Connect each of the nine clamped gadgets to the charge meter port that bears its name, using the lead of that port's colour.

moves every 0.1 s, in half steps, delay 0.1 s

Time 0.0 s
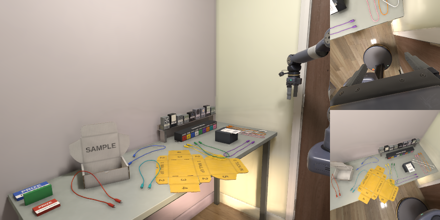C512 R699567618501600500570500572110e705483537

hold
B503500500
B512498500
B524496500
B535494500
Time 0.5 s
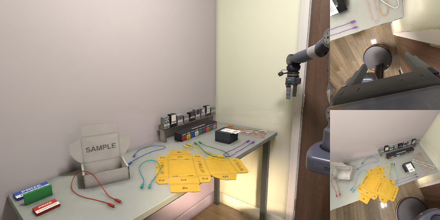C512 R696567621500600500570500572110e702483541

B545493500
B553492500
R499500502 B560492500
B562491500
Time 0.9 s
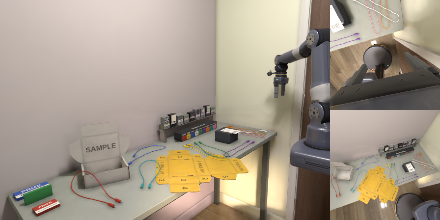C512 R682567640500600500570500572110e688483559

B563490500
B563490500
B560491499
B555492499
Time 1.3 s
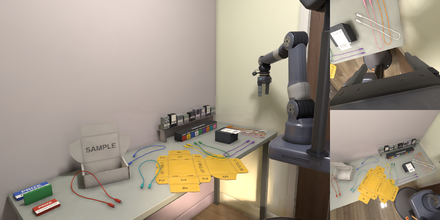C512 R667567659501600500570500572110e676483576

B548493500
B539494500
B528496500
B516498500
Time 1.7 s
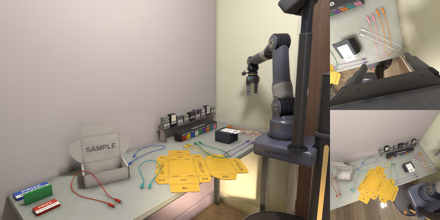C512 R654567676501600500570500571110e661483596

hold
hold
hold
hold
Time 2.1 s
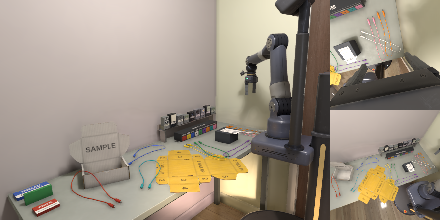C512 R654567677501600500570500571110e660483597

hold
hold
hold
E499512
E498535
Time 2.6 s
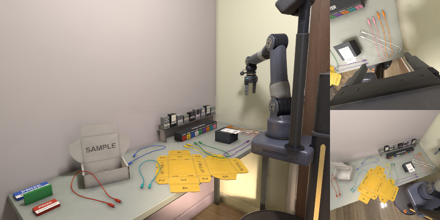C512 R654567677501600500570500571110e660483597

E497558
E497565
E497550
hold
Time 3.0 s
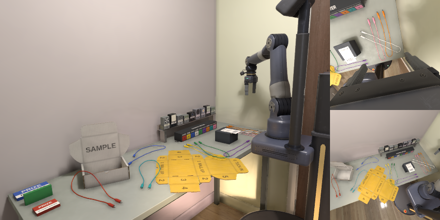C512 R654567677501600500570500571110e660483597

hold
hold
hold
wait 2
R488508486500500500460
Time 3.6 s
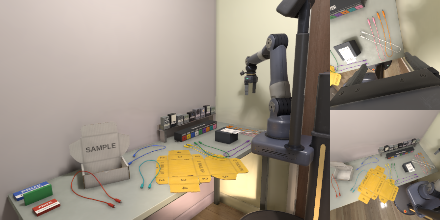C512 R654567677501600500570500571110e660483597

R473516470502500501460
R456526452503500502460
R444534441502500504460
R438538436502500504460
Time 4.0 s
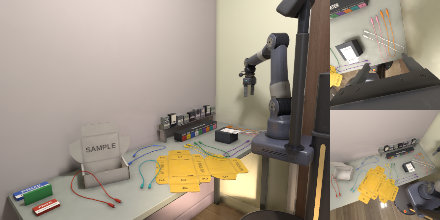C512 R648571671500600501570499571088e659482592

R436538432504500505460
R435540431504500505460
R435540431504502505464
R438538433
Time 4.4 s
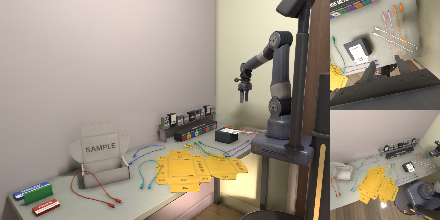C512 R632580655497600504570500571048e659480582

R443534440502500504500
R455526454
R470518467
R486508485
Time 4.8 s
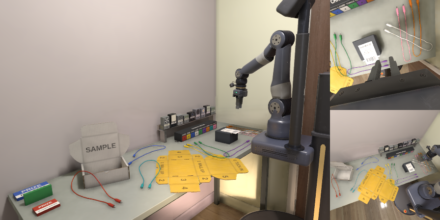C512 R621587643495600506570499571025e659480580

R496502495
R500500500
hold
R499500502
R486504505503500502500
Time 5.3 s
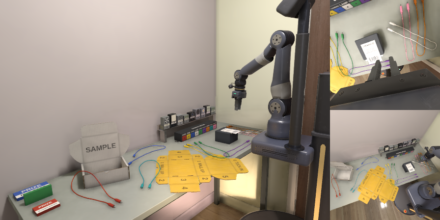C512 R620588642495600505570500571025e659480580

R470510510505500504500
R451518516507500508500
R434522521510500513500
R422526524514500515500
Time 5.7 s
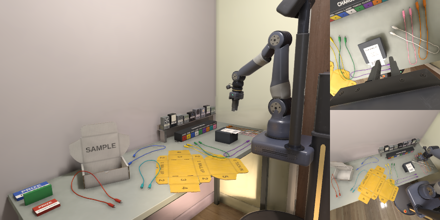C512 R614590644492599509570500571025e657481583

R414528525517500518500
R410530527518500519500
R410530527518500519500
R410530527518500519500
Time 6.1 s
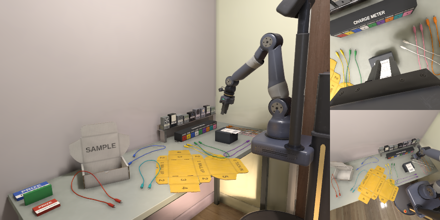C512 R593597650478595522570500571025e645483593

R412528527518500519500
R419524524515500516500
R432520521510500513500
R448516516508500509500
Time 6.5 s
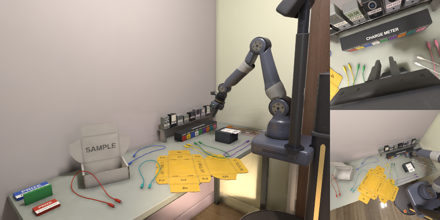C512 R574603655467589532570500571025e634488600

R464512511
R482506504
hold
hold
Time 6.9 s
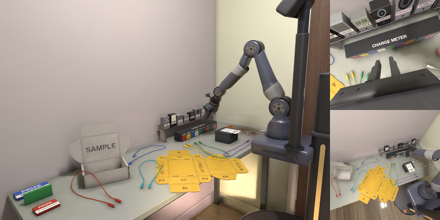C512 R567606657465587535570500571025e630490602

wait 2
R503498500
hold
R504498501
hold
R503498500
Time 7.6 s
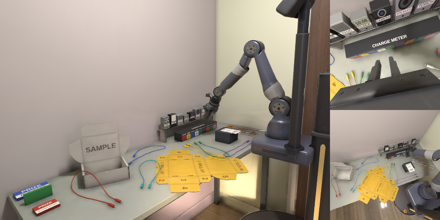C512 R568606657465587535570500571025e630490602

hold
R500500497
R497508488498504499500
R491516476495508496500
R486524462493512492500
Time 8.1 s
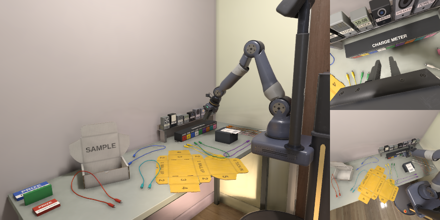C512 R567607655466588535572500570025e628490601

R482530451490518490500
R480534443486524489500
R477538438481526488500
R477540435481526488500
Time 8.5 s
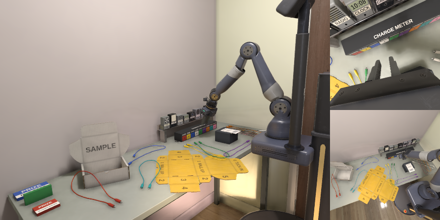C512 R563613646476592532580500560025e622493600

R477540435481526488500
R479536439483524492500
R480532447486518495500
R484526458491512496500
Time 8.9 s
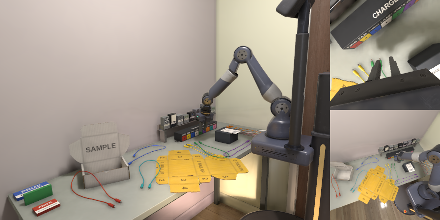C512 R557622631490597522591500542025e610499597

R487518468494506498500
R494508481
hold
hold
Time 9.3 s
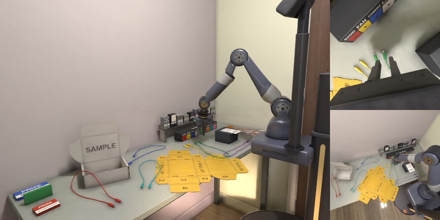C512 R555626625493598519592499538025e607501596

hold
hold
R500514503500502500500
R498530506500504500500
R498544506
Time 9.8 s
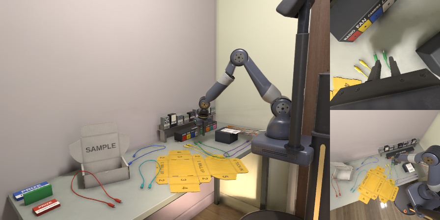C512 R555627625493598519593500538025e607502596

R499548504500502500500
R502540501
R503530500
R501522498
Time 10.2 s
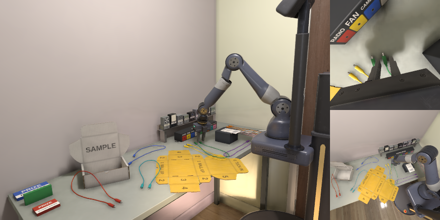C512 R554637626493598519593499536025e600509599

R500516500
R502508501
R502508501499502502475
hold
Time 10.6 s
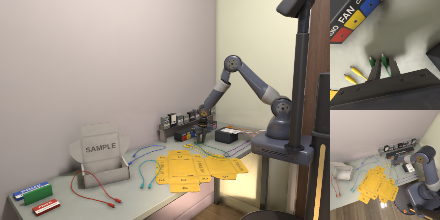C512 R554639626493598519593500536025e599510599

hold
hold
hold
hold
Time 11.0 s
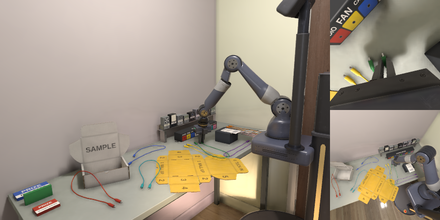C512 R555639626494598518594499535010e599509600

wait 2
R497486500
R500466507502498501500
R514456531502490501500
R527460558502482501500
R536474582502476501500
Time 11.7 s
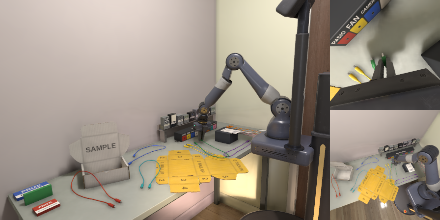C512 R556633631492598519592500540010e605505602

R539486594502470501500
R543496600502468501500
R541500598504468501500
R534506588504472501500
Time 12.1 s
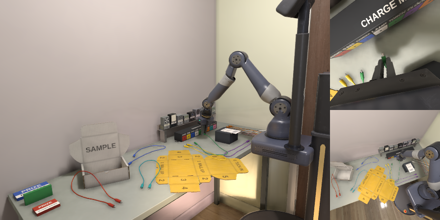C512 R564631651487598517581501559010e612505613

R523512575502476501500
R509520554502484501500
R499524534
R498516516
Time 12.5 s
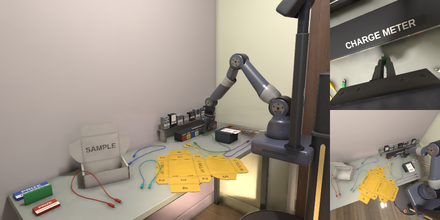C512 R568634665484597516571500570010e613509622

hold
R501498498502498501500
R501498498
R501498498500500500500
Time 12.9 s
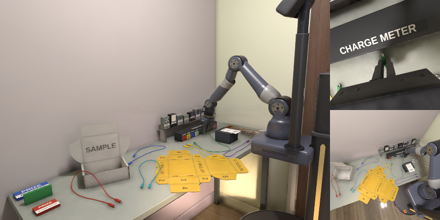C512 R568636667483597517571500571010e613510622

hold
hold
R496498505
R493498510
R493500510
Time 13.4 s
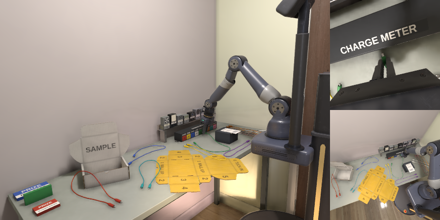C512 R567635667484597517571500571010e613510622

R494500508
R494498508
R491498508
R490498510
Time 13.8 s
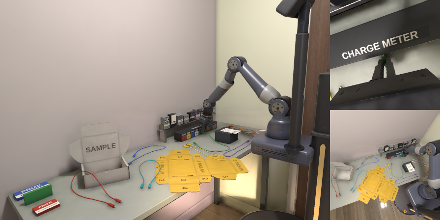C512 R566636669484597516571500571010e612511623

R489498512
R486498515
R485498516
R488498513
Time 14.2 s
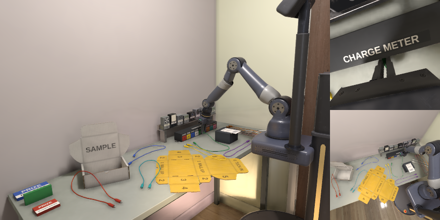C512 R564636670485598516571500571010e611513624

hold
hold
R486498515
R484500518
hold
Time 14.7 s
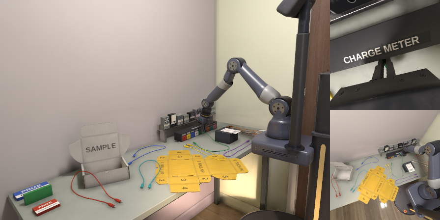C512 R564636670486598515571500571010e611513624

hold
R494500508
R503500500
R504500498
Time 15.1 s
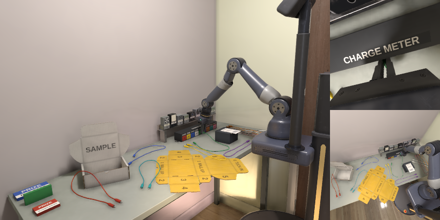C512 R564636670485598515571500571010e612513624

R504498498
hold
hold
R504498498500500500515
hold
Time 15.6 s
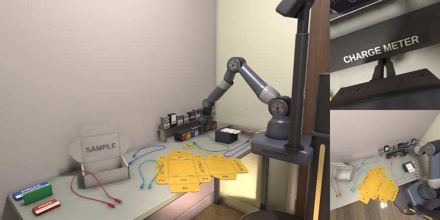C512 R564636670483597517571500571010e612512624

hold
hold
R504490495
R508476489
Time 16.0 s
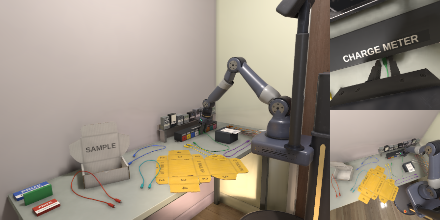C512 R565636670484597516571500571025e612512623

R508466473500504500500
R499466452498510499500
R485470431498516499500
R471480418498520499500
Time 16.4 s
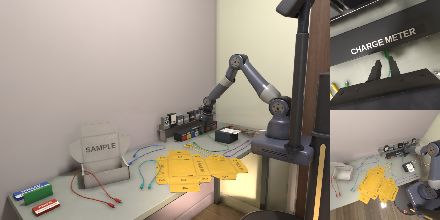C512 R565629663485597517574500567025e613505616

R464488415498524499500
R462494414498528499500
R461496413498528499500
R459494414497526500500
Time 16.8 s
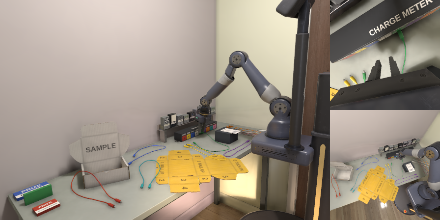C512 R558627647489598519584500554025e610504607

R462494421497524500500
R467496430497520500500
R475498444497514500500
R481496458498508499500
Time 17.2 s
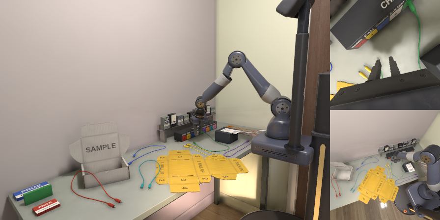C512 R549626629492598519592500538025e605504598

R489498474
hold
R501498498499500502500
R502498501
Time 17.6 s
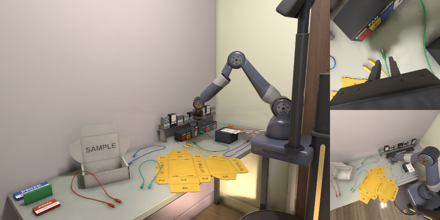C512 R546626623494598519594499535025e603504595

hold
hold
R498514503
R495530506500502500500
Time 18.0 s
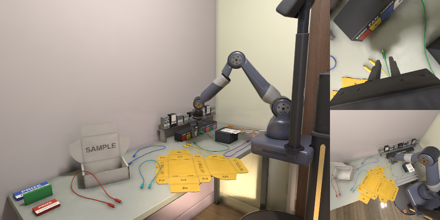C512 R546626623493598519594500535025e603504595

R495540506
R496544505500502500500
R499540504
R502530501
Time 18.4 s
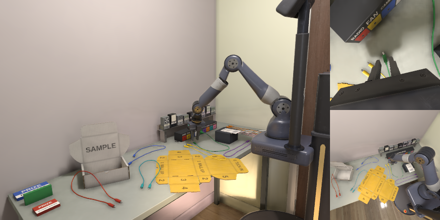C512 R544634624494598519594500534025e598510597

R502520501
R502514501
R503508500
hold
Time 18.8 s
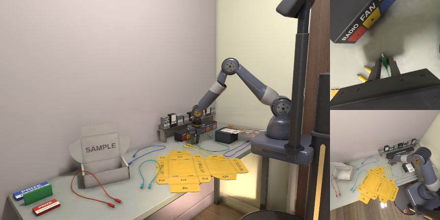C512 R544639625494598519594500534025e595513598

hold
R503504500500502500475
hold
hold
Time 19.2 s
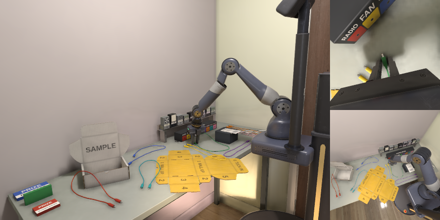C512 R544639625494598519594500533017e595513598

hold
hold
hold
R502482501
R505460506500498500500
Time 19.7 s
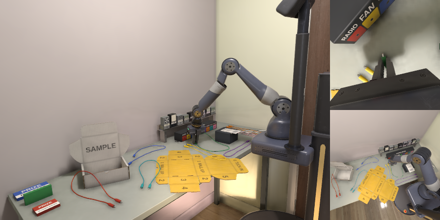C512 R544639624494598519594499533010e595513598

R518442529500494500500
R534442555500492500500
R545452576502488501500
R549468587502486501500
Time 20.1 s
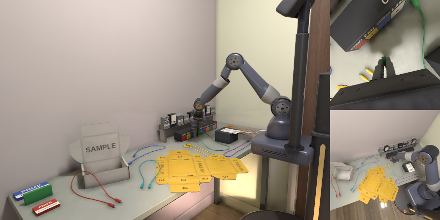C512 R550627635492598519592500539010e605505601

R551474591502486501500
R551476591502484501500
R551476591502484501500
R550478593503484500500
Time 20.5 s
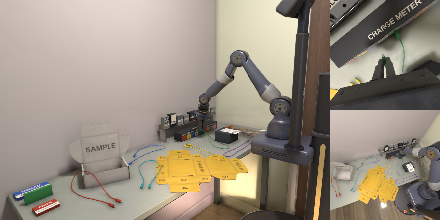C512 R560623653490598518588500548010e612503608

R550478593503484500500
R551478591502482501500
R551478591502482501500
R551478591502484501500
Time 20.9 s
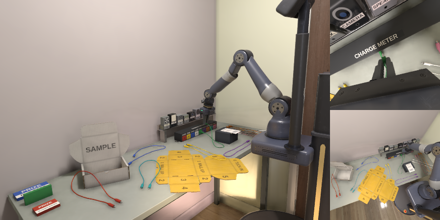C512 R572618675486598517580500560010e622502619

R549478592503484500500
R544480591503486500500
R531486591502488501500
R515490584500490500500
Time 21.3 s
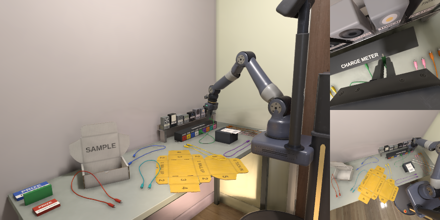C512 R581614693485597517574500567010e626504626

R496498562500492500500
R482502537
R485502516
hold
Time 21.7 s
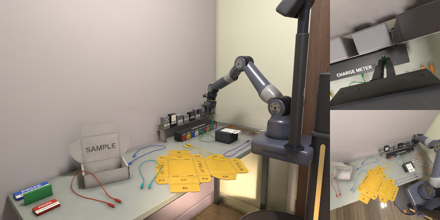C512 R579614705484597516571500571010e626512634

hold
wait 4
R501498496
hold
hold
